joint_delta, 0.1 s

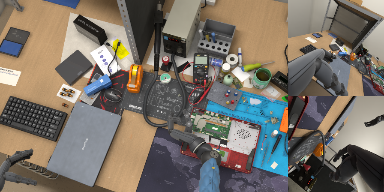R joints -19 20 27 71 -47 50 -31, 371 -518 168, 92 -40 -6, 39 91 -10, 21, tips 17 20 123, 26 72 125, 6 44 75, -13 41 67. L joints 6 23 -26 104 60 -49 35, 413 47 261, -21 -83 -51, -97 14 18, 96, tips 17 13 122, 29 -106 124, 6 -107 125, -18 -107 121. Torso joints 554. Camera -42 -322 1561, 36 -7 -93, -44 -89 -10

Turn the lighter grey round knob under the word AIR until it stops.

R555524487438429505339499t500499500i499500500m500500501r500500500 L507497499492502499497500
